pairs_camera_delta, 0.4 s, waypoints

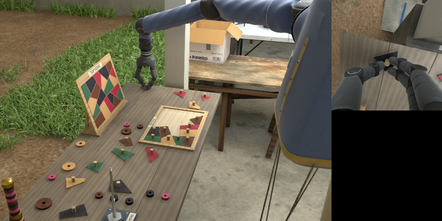R -114 -156 2231, -2 88 48, 99 8 -11, 8, tips 0 -17 176, 15 15 178, -15 13 178. Base. Camera 966, 0 -88 -48

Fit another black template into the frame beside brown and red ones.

position x=+5 y=-27 z=-21 rotation rx=-0.2 ry=-0.4 rz=-0.7 grip=-1 thumb thumb_x=+0 thumb_y=+0 thumb_z=+0 index index_x=+0 index_y=-1 index_z=+0 middle middle_x=+0 middle_y=+0 middle_z=-1 | base forward=+0 left=+0 turn_left=+0.1
